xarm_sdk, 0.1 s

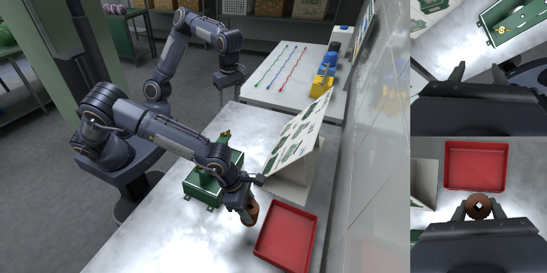R 683 -158 102, 45 6 -89, 14 -99 0, 53. L 463 163 257, 0 0 -100, -59 -80 0, 62. Base. Camera 757 -508 710, -40 64 -66, 87 48 -6
right.set_servo_cartesian([683.1, -157.6, 101.8, 179.9, -27.2, 7.8])
right.set_gripper_position(411)
left.set_servo_cartesian([463.4, 162.9, 257.1, 179.9, -0.2, -36.5])
left.set_gripper_position(478)
base.move(0.0, 0.0, 0.0)

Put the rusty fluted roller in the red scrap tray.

right.set_servo_cartesian([735.4, -145.1, 111.0, 179.8, -27.9, 6.3])
right.set_gripper_position(332)
left.set_servo_cartesian([463.7, 162.9, 256.6, 179.9, -0.1, -36.5])
base.move(-0.1, 0.1, 0.0)
